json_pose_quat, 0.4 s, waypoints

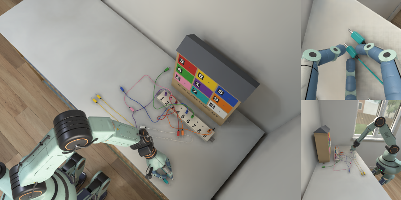R 322 -419 19, -8 -69 -72, 10 71 -70, 22, tips 0 -19 146, 16 9 147, -17 9 146. Base. Camera 143 -432 1284, 31 21 -92, 58 -81 1
{"arm": {"position": [0.322, -0.419, 0.019], "rotation": [0.019, -0.061, -0.924, 0.377], "gripper": 0.022, "thumb": [0.000, -0.019, 0.146], "index": [0.016, 0.009, 0.147], "middle": [-0.017, 0.009, 0.146]}, "base": [0.000, 0.000, 0.000]}

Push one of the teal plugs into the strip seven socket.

{"arm": {"position": [0.322, -0.423, 0.016], "thumb": [0.000, -0.017, 0.146], "index": [0.015, 0.010, 0.147], "middle": [-0.015, 0.009, 0.147]}}
